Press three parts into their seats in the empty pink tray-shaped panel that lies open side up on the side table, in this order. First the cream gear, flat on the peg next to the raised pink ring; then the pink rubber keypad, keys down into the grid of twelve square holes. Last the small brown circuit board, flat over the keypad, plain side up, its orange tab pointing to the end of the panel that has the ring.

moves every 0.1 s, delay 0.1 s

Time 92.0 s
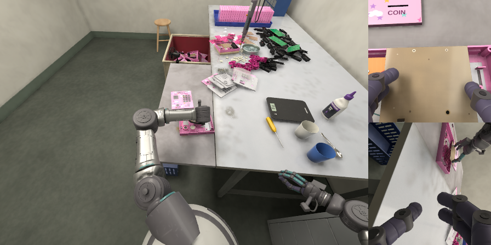C553 R582628284441541570474409531012t500488596i508512597m492512597e594602200 L516646367498577563600506497058t500535596i508470597m492461597e463610328

hold
hold
hold
L500504501
L499508501500499499500
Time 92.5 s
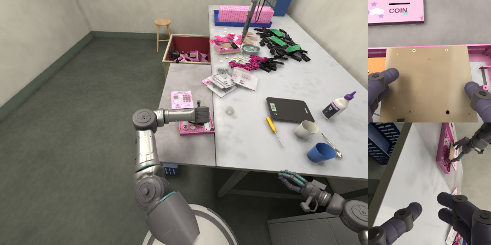C553 R582628284441541570474409531012t500488596i508512597m492512597e594602200 L516646367498577563600506497058t500535596i508470597m492461597e463610328

L499509500
L499508500
L500505500
hold
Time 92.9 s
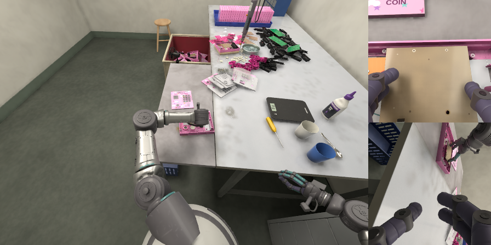C553 R582628284441541570474409531012t500488596i508512597m492512597e594602200 L516650367498577563600505497058t500535596i508470597m492461597e463611328

hold
hold
L500501500499500500500
L500502500498500501500
L500503500
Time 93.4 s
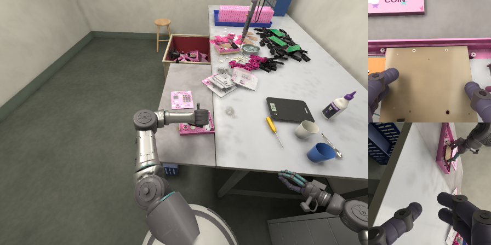C553 R582628284441541570474409531012t500488596i508512597m492512597e594602200 L516651367498578562600505497058t500535596i508470597m492461597e463612328

L500503499
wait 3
Lt500497500i500498500m500507500
Lt500501500i500495500m500503500
Lt500504500i500492500m500500501
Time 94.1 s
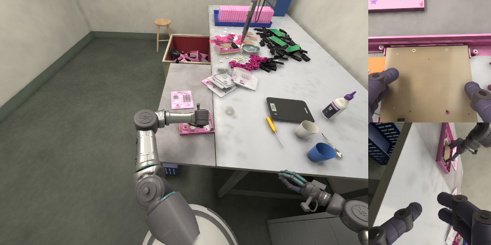C553 R582628284441541570474409531012t500488596i508512597m492512597e594602200 L516652367497579562600506497058t500535596i508469597m492461597e463612328

Lt500505500i500492500m500498501
Lt500505499m500498500
Lt500505499
Lm500498499
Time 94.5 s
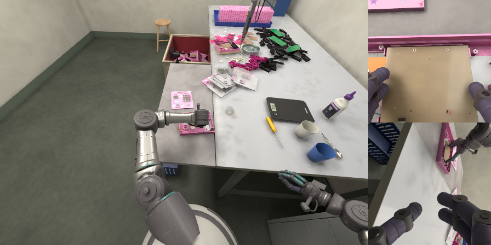C553 R582628284441541570474409531012t500488596i508512597m492512597e594602200 L516652367497579562600506497068t500540596i508461597m492461597e463612328

Lt500501500
Lt500499500m500499500
hold
L500499500m500501500
L500497500
